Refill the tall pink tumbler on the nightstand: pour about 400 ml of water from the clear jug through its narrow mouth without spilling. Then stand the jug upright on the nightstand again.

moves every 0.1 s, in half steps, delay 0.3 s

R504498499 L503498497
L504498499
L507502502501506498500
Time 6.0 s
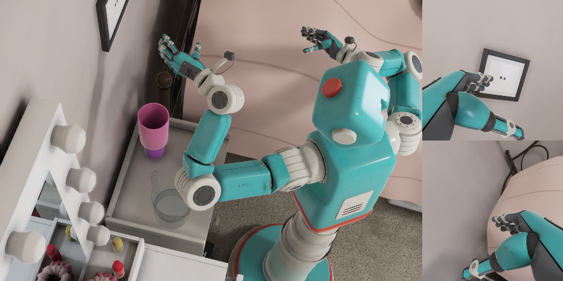C562 R578770466401512506508518598064t510492581i514569582m503570583r492570580l481569568e649794463 L502737434485521597594534507063t510508581i514431582m503430583r492430580l481431568e513776369

R501500498 L515506508502514493500
L524508516504522486500
L534512521506530479500
L542514523506538473500
L551514522509546466500
L561512521513554459500
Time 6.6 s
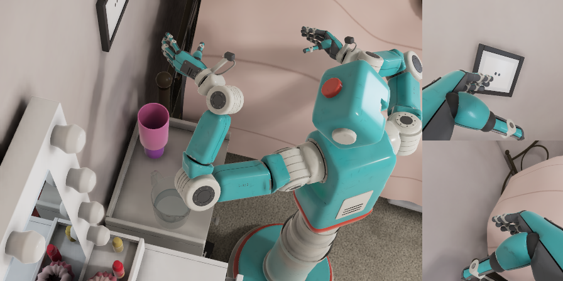C562 R578770466401512506508518598064t510492581i514569582m503570583r492570580l481569568e649794463 L505738437498520598596527497063t510508581i514431582m503430583r492430580l481431568e513777369

L568508517515560447500
L571500508519564438500
L570490497520566427500
L567478486521568418500
L555464475520568408500
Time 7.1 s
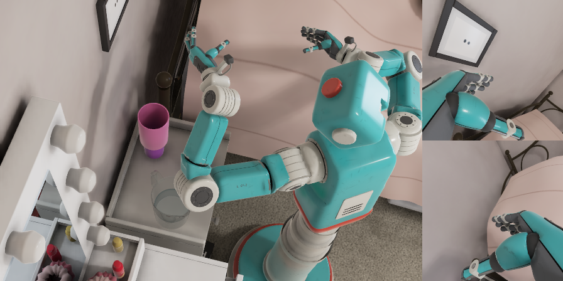C562 R578770466401512506508518598064t510492581i514569582m503570583r492570580l481569568e649794463 L521741443547500589588494454063t510508581i514431582m503430583r492430580l481431568e513781369

L538454466521568397500e499520498
L513450459520568387500e501524496
L485450457516566380500e501524498
L456454459514562374500e502524499
L433466466511560369500e503526495
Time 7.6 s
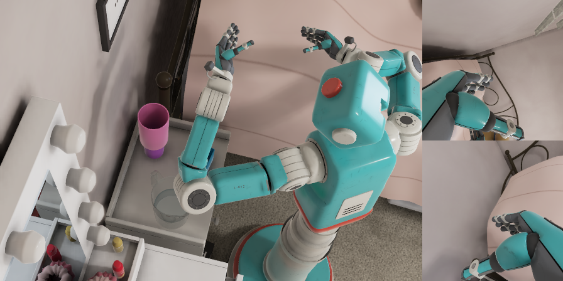C562 R578770466401512506508518598064t510492581i514569582m503570583r492570580l481569568e649794463 L534731436562436545522459412063t510508581i514431582m503430583r492430580l481431568e512787370

L413486476505556365500
L400510488500552362500
L398538500496550363500e505526496
L405564510492546364500e506528498
L418588519487542366500e507526496
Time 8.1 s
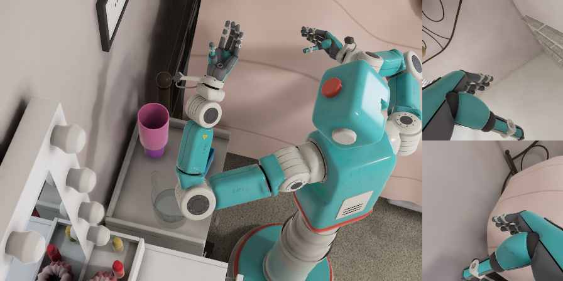C562 R578770466401512506508518598064t510492581i514569582m503570583r492570580l481569568e649794463 L515723428476406524440495420063t510508581i514431582m503430583r492430580l481431568e513793368

L435614526480536372500e508524493
L451648532466526381500e511528488
L467698529440514393500e518536482
L491748513411508412500e527542473
L522766483396514431500e535540464
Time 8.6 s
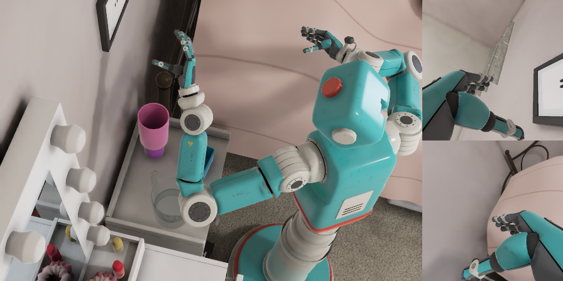C562 R578770466401512506508518598064t510492581i514569582m503570583r492570580l481569568e649794463 L491747434416485552451562439063t510508581i514431582m503430583r492430580l481431568e516801366

L553744453398524447500e540534459
L573704432409534454500e538524459
L582660425425538460500e535514464
L581620423441536464500e532508467
L575586431455534468500e525504473
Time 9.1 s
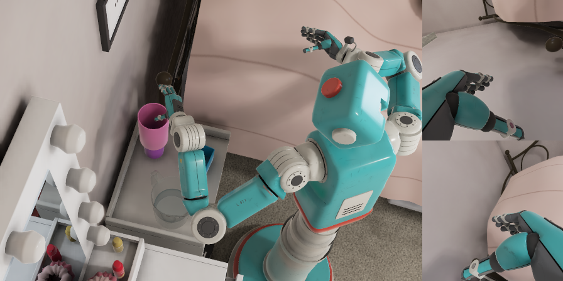C562 R578770466401512506508518598064t510492581i514569582m503570583r492570580l481569568e649794463 L495811431442575533473520406063t510508581i514431582m503430583r492430580l481431568e525811356

L562558443467528473500e519502480
L545536457477520480500
L527520473488512487500
L513508488
hold
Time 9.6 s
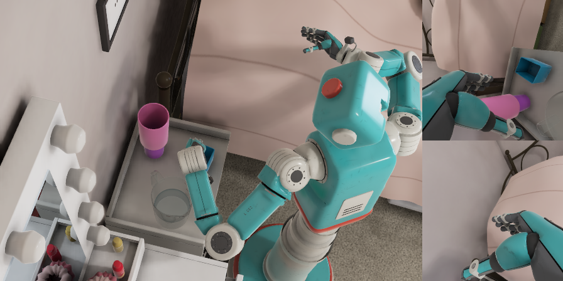C562 R578770466401512506508518598064t510492581i514569582m503570583r492570580l481569568e649794463 L514838413473596506447491416063t510508581i514431582m503430583r492430580l481431568e533812349

L502498499500500500500
hold
hold
hold
hold
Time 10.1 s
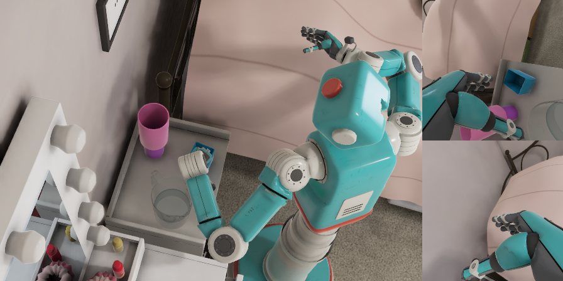C562 R578770466401512506508518598064t510492581i514569582m503570583r492570580l481569568e649794463 L517840411477597504443490418063t510508581i514431582m503430583r492430580l481431568e533812349

L503496497
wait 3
L498500501t500495501i500505501m500505500r500505500l500504502
L490502501500502500500
L480506502500504500500t500495500i500505500m500505500r500505500
L470510503500508500500t500493501i500503500m500501500r500503500l500502501
